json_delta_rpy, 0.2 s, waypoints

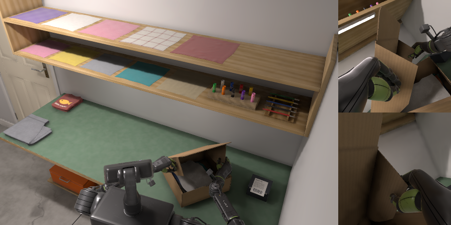R 662 -233 190, 85 48 -24, 53 -74 40, 0, tips 18 51 120, 21 68 125, 4 58 125, -12 57 121, -27 63 109. L 487 -13 205, 48 -45 -75, -57 50 -66, 0, tips 14 -42 124, 21 -51 125, 4 -50 124, -13 -51 121, -28 -53 110. Base. Camera -574 -351 1384, 77 27 -58, 33 -94 0

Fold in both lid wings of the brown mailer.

{"right": {"position": {"x": -0.1, "y": 0.3, "z": -1.1}, "rotation": {"roll": -0.1, "pitch": 0.1, "yaw": 0.0}, "thumb": {"thumb_x": -2.4, "thumb_y": 8.0, "thumb_z": -4.0}, "index": {"index_x": 0.0, "index_y": -5.0, "index_z": -1.5}, "middle": {"middle_x": 0.7, "middle_y": -6.2, "middle_z": -3.3}, "ring": {"ring_x": 0.0, "ring_y": 0.6, "ring_z": 0.0}, "little": {"little_x": 0.1, "little_y": 0.7, "little_z": 0.0}}, "left": {"position": {"x": 0.2, "y": 1.5, "z": -0.4}, "rotation": {"roll": 0.1, "pitch": 0.2, "yaw": -0.3}, "thumb": {"thumb_x": 0.7, "thumb_y": -3.4, "thumb_z": -1.1}, "index": {"index_x": -0.2, "index_y": 2.6, "index_z": -1.0}, "middle": {"middle_x": -0.1, "middle_y": -0.6, "middle_z": 0.5}, "ring": {"ring_x": 0.0, "ring_y": -0.7, "ring_z": 0.1}, "little": {"little_x": 0.2, "little_y": -0.6, "little_z": 0.0}}, "base": {"forward": -0.1, "left": 0.2, "turn_left": 0.0}}
